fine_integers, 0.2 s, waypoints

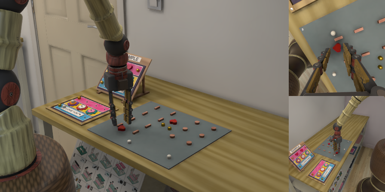R 433 373 46, 0 0 -100, 99 11 0, 37. Base. Camera 83 -966 716, 29 87 -39, 95 -32 -3
43266,37279,4650,20937,23414,39,3711,0,0,0

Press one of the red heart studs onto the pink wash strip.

43255,37308,4646,20939,23415,85,3712,22,14,0
